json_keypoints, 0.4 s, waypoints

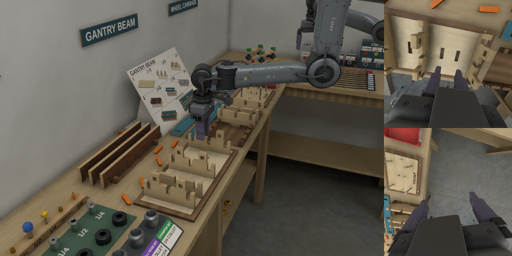R 534 -197 1125, 0 0 -100, -43 -90 0, 94. L 238 534 977, -1 0 -100, 63 -78 -1, 32. Base. Camera -703 1037 1551, 80 -39 -46, -44 -90 -1
{"right": {"points": [534.0, -196.5, 1245.2, 558.7, -145.3, 1125.2, 509.1, -248.0, 1125.3]}, "left": {"points": [239.7, 534.4, 1097.2, 254.9, 513.8, 977.0, 221.9, 554.4, 977.3]}, "base": [0.0, 0.0, 0.000]}

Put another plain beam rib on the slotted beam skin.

{"right": {"points": [533.8, -196.5, 1245.1, 558.5, -145.2, 1125.1, 509.0, -247.9, 1125.2]}, "left": {"points": [338.2, 401.4, 1101.9, 354.4, 380.4, 982.0, 321.4, 421.0, 981.8]}, "base": [0.0, -0.1, 0.000]}
